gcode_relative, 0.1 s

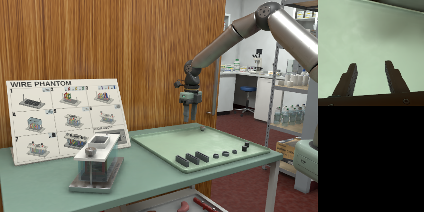R 343 -498 957, 0 0 -100, -81 -59 0, 44. Base. Camera 739 643 1242, -21 -96 -19, -98 21 4

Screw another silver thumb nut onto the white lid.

G91 G1 X-16.0 Y-15.9 Z-3.1 A0.0 B0.0 C4.2 S44.2
